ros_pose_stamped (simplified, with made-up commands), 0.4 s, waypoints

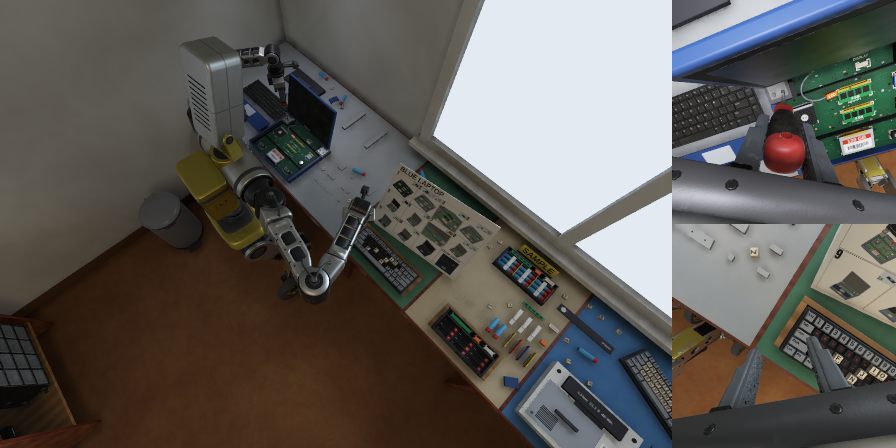R 303 -357 173, 16 20 -97, 76 -65 0, 48. L 428 338 190, 2 -1 -100, -48 -88 0, 32. Base. Camera -53 -726 1268, 23 34 -91, 79 -61 -2
right_pose: {position: {x: 0.3034, y: -0.3565, z: 0.1726}, orientation: {x: -0.900, y: -0.417, z: -0.117, w: 0.057}}
right_gripper: {position: 0.0478}
left_pose: {position: {x: 0.4284, y: 0.3376, z: 0.1896}, orientation: {x: 0.969, y: -0.247, z: 0.010, w: 0.002}}
left_gripper: {position: 0.0325}
base: {forward: 0.0000, left: 0.0000, turn_left: 0.000}

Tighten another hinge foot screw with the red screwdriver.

right_pose: {position: {x: 0.3037, y: -0.3560, z: 0.1726}, orientation: {x: -0.900, y: -0.417, z: -0.117, w: 0.057}}
left_pose: {position: {x: 0.4268, y: 0.3373, z: 0.1855}, orientation: {x: 0.762, y: -0.648, z: 0.009, w: 0.007}}
left_gripper: {position: 0.0294}
